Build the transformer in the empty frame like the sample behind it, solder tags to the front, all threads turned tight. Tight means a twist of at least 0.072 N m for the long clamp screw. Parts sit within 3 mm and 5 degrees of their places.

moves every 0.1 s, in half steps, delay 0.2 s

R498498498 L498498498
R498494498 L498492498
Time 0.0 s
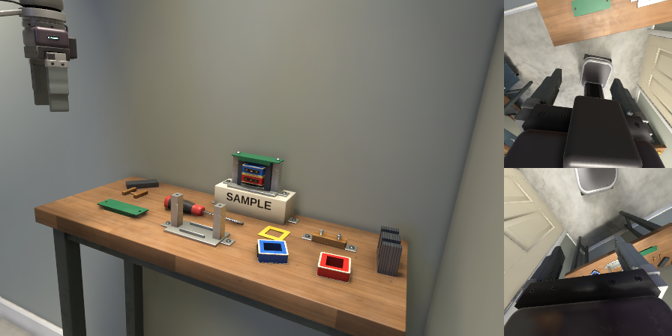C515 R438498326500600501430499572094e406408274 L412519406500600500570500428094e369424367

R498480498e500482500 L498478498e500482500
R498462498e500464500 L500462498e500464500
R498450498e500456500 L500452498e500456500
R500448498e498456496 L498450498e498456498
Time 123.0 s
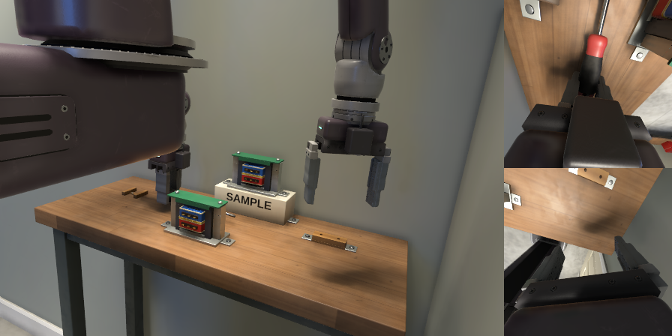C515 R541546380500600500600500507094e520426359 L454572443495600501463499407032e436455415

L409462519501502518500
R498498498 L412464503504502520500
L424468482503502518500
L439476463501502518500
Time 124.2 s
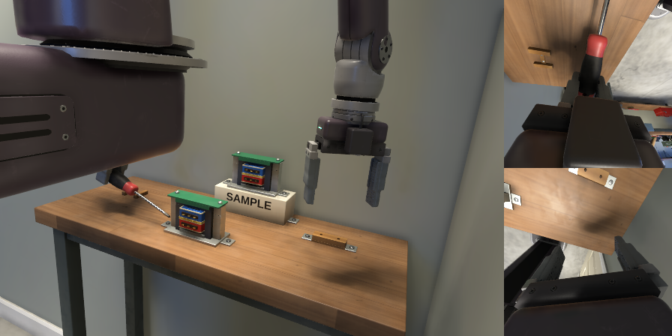C515 R541546380500600500600500507094e520426359 L425562434470595505461492408032e428442410

hold
L504482498500500498500
L510466497500500494500
L517448493499500492500
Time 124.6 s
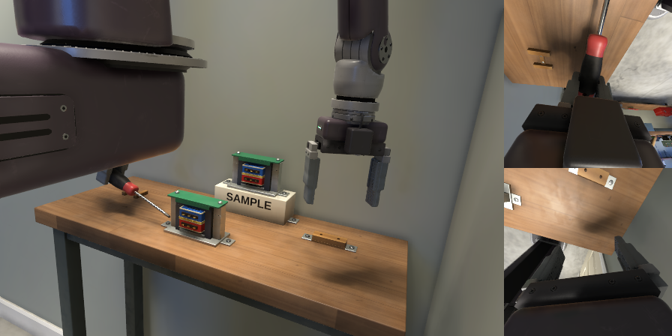C515 R541546380500600500600500507094e520426359 L426560434470595505461492408032e428441410

L525434490497500490500
L539424487497500488500
L547420482497500486500
L552422478497500486500
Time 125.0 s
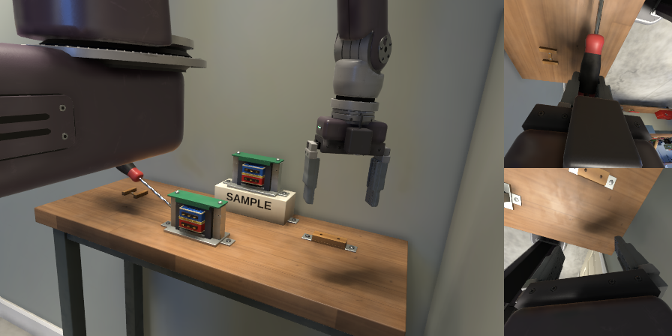C515 R541546380500600500600500507094e520426359 L432547432476597504460494408032e427430405

L560424473497500486500
L568432468495500484500
L571442464495500484500
L571454462497500484500
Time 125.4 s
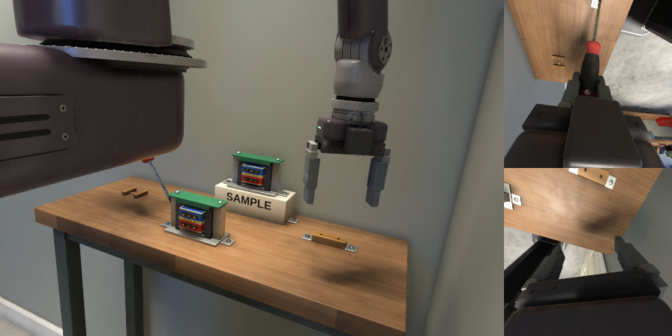C515 R541546380500600500600500507094e520426359 L444532427485599503460497409032e426418396

L569464464497500484500
L562476469497500486500
L552486472497500488500
L542492477497500488500
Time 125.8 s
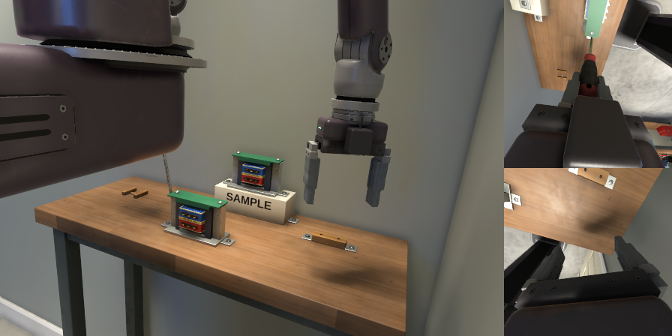C515 R541546380500600500600500507094e520426359 L459524419494600502459499409032e428414389

L533494481497498490500
L517488489497482492500
L504482496498460494500
L498484500500434496500
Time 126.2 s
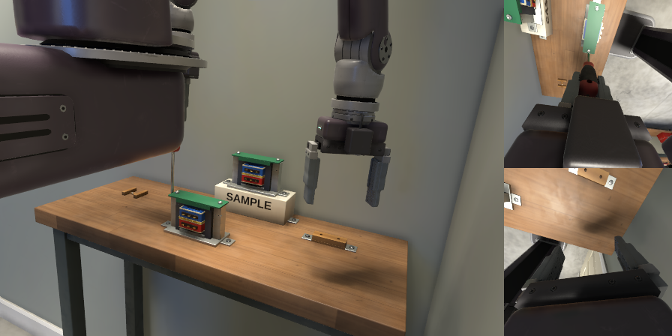C515 R541546380500600500600500507094e520426359 L466522416499600500464500407032e430414387

L496488500500416498500
L496488498500406500500
L496488498500406502500
L498490498500406502500
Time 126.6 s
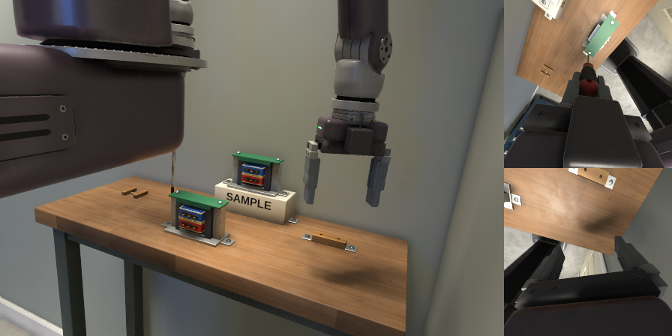C515 R541546380500600500600500507094e520426359 L466520416501600500522500402031e428412386

L498490500500404500500
L498488498500404500500
L498488498500406500500
L500490496500406500500
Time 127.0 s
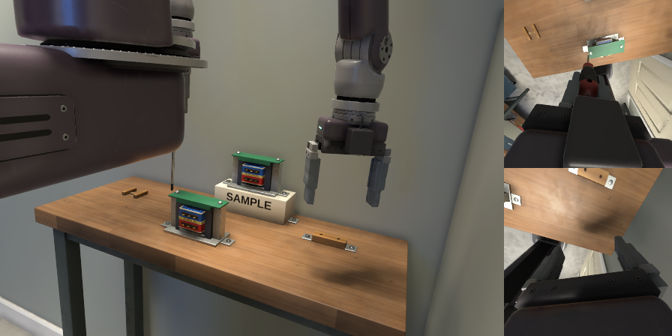C515 R541546380500600500600500507094e520426359 L466518416500600500580500440031e427411386

L504492496500404500500
L505494494500404500500
L505498494500404500500
L505498494500404500500
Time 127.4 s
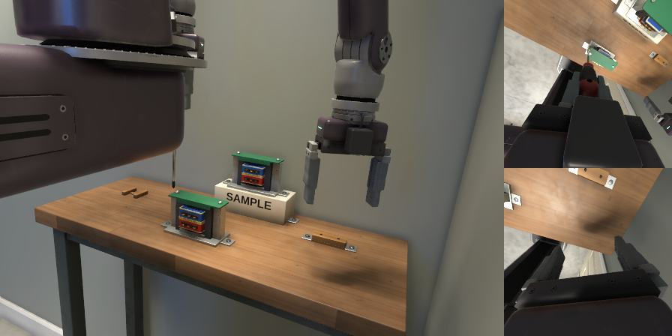C515 R541546380500600500600500507094e520426359 L467516415500600499600500508031e427411385

L504498494500412500500
L502498496500446500500
L498500498500480500500
hold
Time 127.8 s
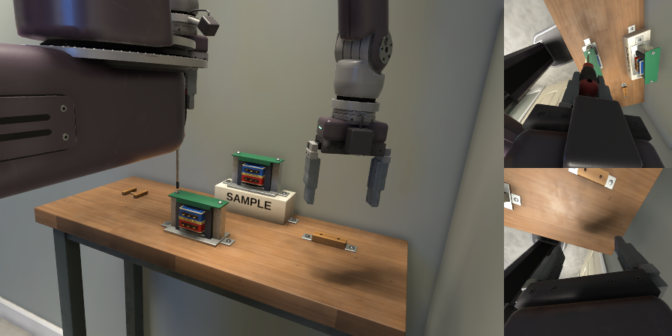C515 R541546380500600500600500507094e520426359 L469516414500600499579500562031e428411385

hold
L498498498
hold
L498498498502498500500
hold
L496498498500500500500
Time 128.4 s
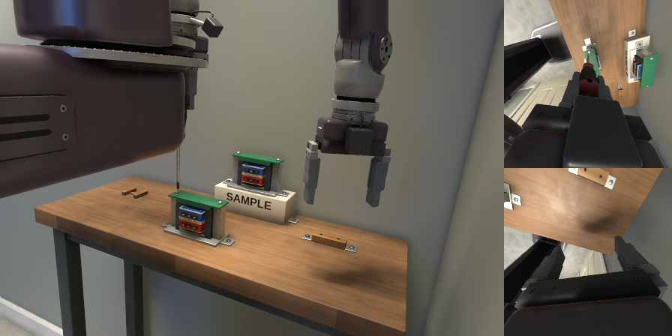C515 R541546380500600500600500507094e520426359 L469517414500600499578500563031e428411385

hold
hold
L498502502502510502500
L496506502506518504500
